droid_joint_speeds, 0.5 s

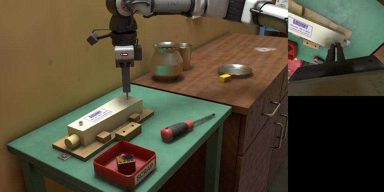R joints 32 97 -84 96 -82 95 -154, 748 148 872, -1 1 -100, 62 -79 -1, 7. Torso joints 535. Base. Camera 243 770 1179, 54 -75 -39, -82 -57 -3

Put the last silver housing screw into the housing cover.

[0.00, -0.03, -0.03, 0.02, -0.03, -0.03, 0.01, 0.94, 0.000, 0.000, 0.000, 0.000]
